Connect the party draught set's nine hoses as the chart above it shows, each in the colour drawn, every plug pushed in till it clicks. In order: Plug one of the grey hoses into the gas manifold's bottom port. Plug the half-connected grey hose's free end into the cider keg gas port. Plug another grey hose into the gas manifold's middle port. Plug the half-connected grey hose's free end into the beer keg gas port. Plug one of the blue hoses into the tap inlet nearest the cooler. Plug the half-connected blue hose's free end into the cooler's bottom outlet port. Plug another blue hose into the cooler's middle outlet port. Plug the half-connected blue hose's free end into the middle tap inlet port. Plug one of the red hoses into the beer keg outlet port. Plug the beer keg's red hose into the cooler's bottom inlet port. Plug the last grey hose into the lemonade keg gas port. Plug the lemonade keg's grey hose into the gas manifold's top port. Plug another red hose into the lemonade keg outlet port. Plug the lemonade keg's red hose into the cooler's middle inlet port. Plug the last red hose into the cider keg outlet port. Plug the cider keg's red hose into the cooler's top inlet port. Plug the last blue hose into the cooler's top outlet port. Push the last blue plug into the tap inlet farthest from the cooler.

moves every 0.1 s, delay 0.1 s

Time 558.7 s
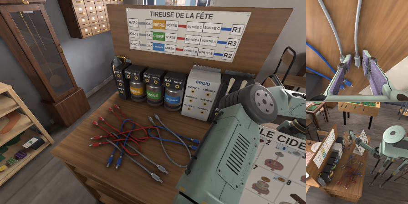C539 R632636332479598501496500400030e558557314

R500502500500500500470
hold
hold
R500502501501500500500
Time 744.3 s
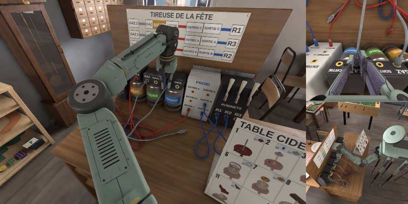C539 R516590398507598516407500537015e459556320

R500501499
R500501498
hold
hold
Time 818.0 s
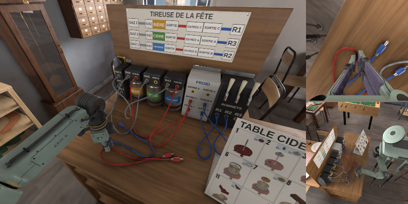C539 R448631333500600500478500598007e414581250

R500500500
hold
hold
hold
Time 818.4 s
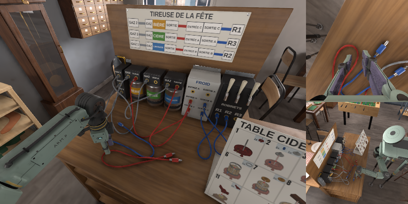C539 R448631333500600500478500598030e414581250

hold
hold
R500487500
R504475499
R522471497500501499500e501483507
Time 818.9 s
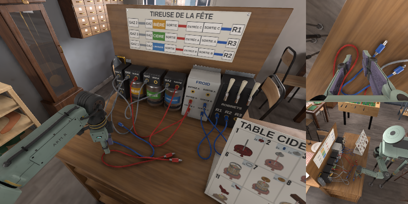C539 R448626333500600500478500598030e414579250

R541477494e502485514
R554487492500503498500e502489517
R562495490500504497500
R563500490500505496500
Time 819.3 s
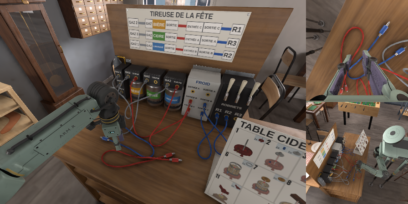C539 R468619330502600501482500598030e415574257

R565501490500506495500e504502530
R564501491500506494500e506501533
R564501491500507493500e509502537
R564501491500508492500e510505538
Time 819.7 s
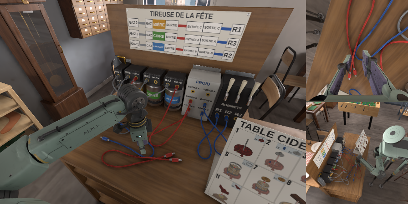C539 R495620326509600501491500600030e418574271

R560502491501509492500e513504537
R553505492500509492500e512507533
R543509494500507493500
R526513497500504495500
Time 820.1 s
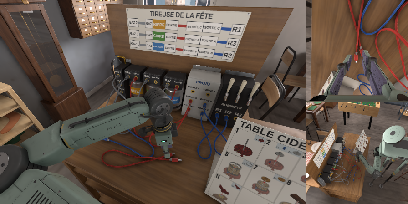C539 R516622323519598499502500600030e424576286

R511514499
R503510500500501499500
hold
hold
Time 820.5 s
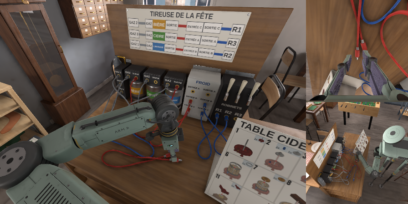C539 R519626322520598499504500600030e425579287

R499500500
hold
hold
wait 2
R505503499500501500492
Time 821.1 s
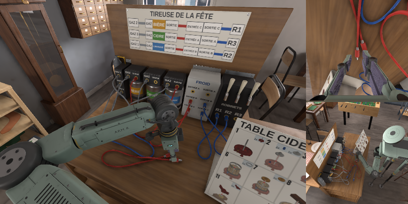C539 R519626322521598499504500600030e425579287

R510506499
R511511499500501500500
R509515500500501500500
R505517500
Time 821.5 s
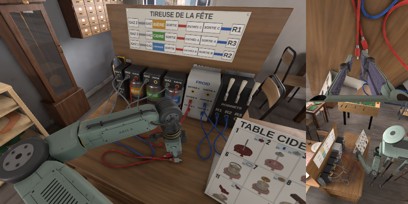C539 R523630322520598498506500600022e427581291

R502516500e500504502
R500513499
R498509500
R495506501
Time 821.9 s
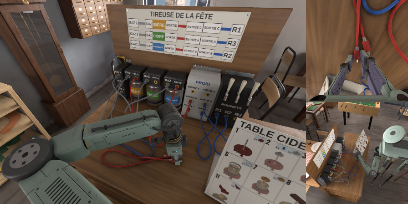C539 R523635322520598498506500600022e427583291

R491502502
R489501502
R490501502
R494500501
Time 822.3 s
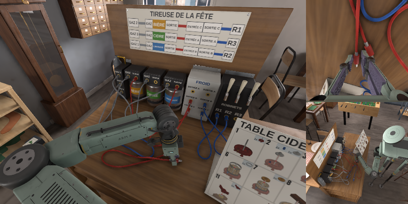C539 R520636322521598499506500600022e425583288

hold
hold
R500500500500500500478
hold
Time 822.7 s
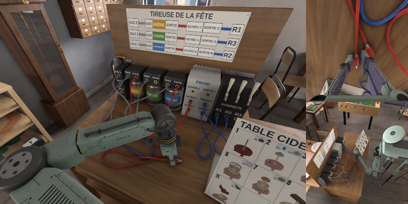C539 R519636322521598499506500600022e424584287

hold
hold
hold
hold
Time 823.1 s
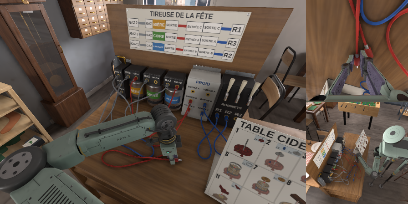C539 R519636322521598499506500600015e424584287

hold
hold
R499486501
R498471503500498500500
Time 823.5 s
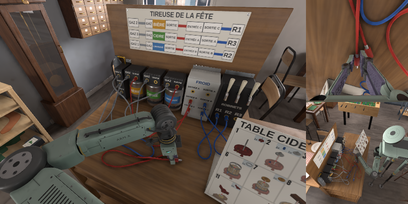C539 R519634323521598499506500600015e424583286

R495456514500493500500e503475503
R491450525500487500500e503468502
R487448535499482500500
R484450542500478500500
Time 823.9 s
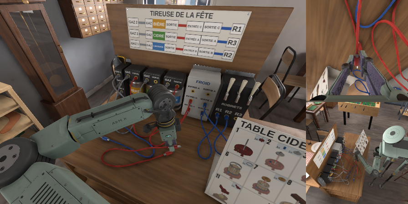C539 R515614332521598502489500599015e425572287

R483455547500476500500
R481458551500474500500e510470507
R481463552500473500500e513470509
R480467554501472501500e515471511
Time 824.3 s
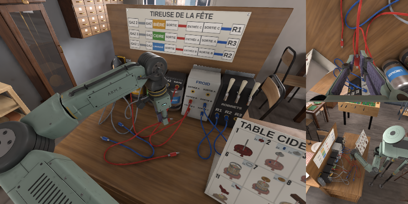C539 R508597352519598508455501589015e429560291

R480473556501471501500e517475514
R480477559501469501500e520478517
R479485562501468500500e523482521
R481493561502470501500e524488523
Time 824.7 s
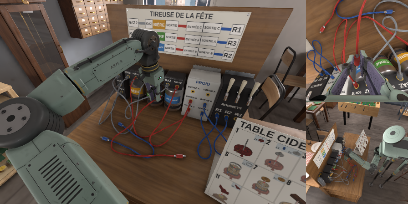C539 R500587375514598515422501563015e438551298

R486501558502475501500e525494526
R494507549501482501500e525499526
R501509536501490501500
R504507523
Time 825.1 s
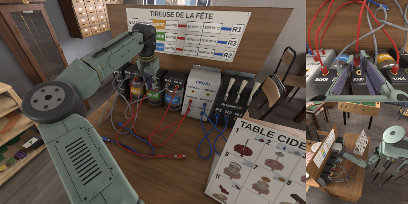C539 R497589396509598518408501540015e448550308

R504505511
R501502504
hold
hold
hold
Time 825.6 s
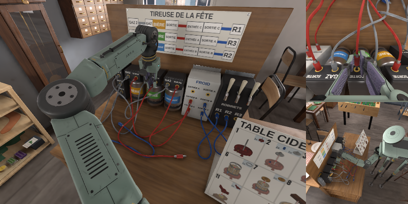C539 R498590399508598519408500539015e450551310

hold
hold
R502500502500499500500
R503500504
R503500505
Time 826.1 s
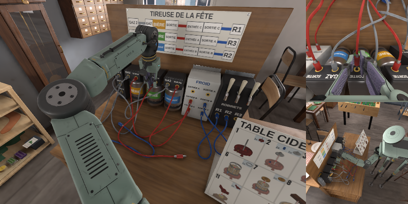C539 R498590399508598519408500539015e450551311

R502500506
R502500506
R503500506
R503501505
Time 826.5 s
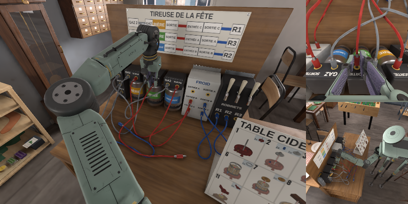C539 R499590401508598519408500538015e452551312

R502501504
hold
hold
hold
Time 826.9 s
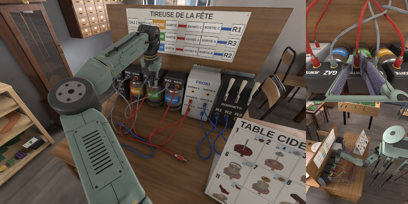C539 R500590402508598519408500538015e453551313

R503501505
R504501509
R506501512
R506501514
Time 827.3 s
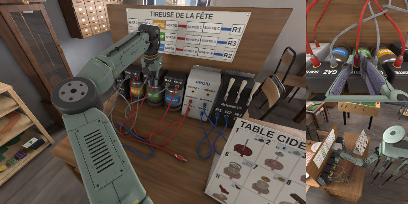C539 R500590403507598518408500539015e456552316

hold
hold
R502501504
R501501500e491497492
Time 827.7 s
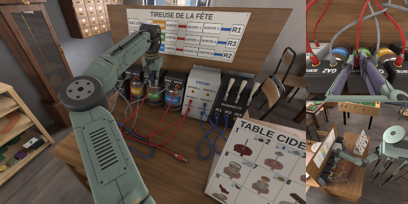C539 R500590404507598517408500538015e456552316

R500501499
hold
R501500500501500499500
hold
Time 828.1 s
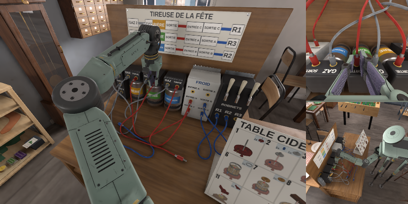C539 R500590404508598519408500538015e454551314

hold
R501500500500500500515
hold
hold
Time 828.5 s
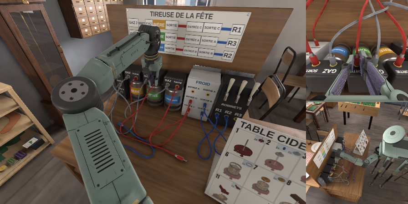C539 R500590404508598519407500538019e454551314

hold
hold
hold
hold
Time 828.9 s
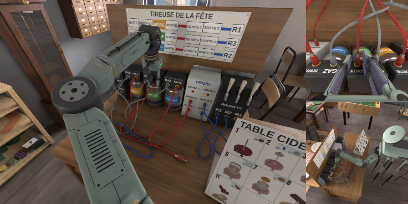C539 R500590404508598520407500538030e454551314

R497488493500501500500
R496477483500503500500
R498478464500511500500e479490477
R501491447500520500500e468497469
